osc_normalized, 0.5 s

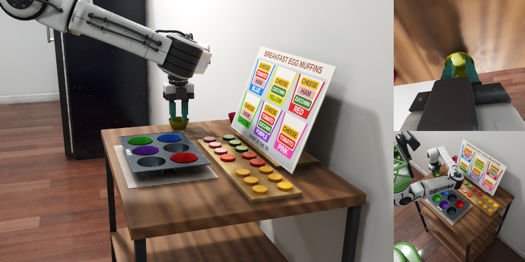R 658 362 33, 0 0 -100, -96 -27 0, 29. Base. Camera 699 -1043 442, 1 95 -31, 100 -1 0

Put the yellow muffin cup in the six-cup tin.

[-0.001, -0.041, 0.189, 0.000, 0.000, 0.000, 0.32, 0.000, 0.000, 0.000]
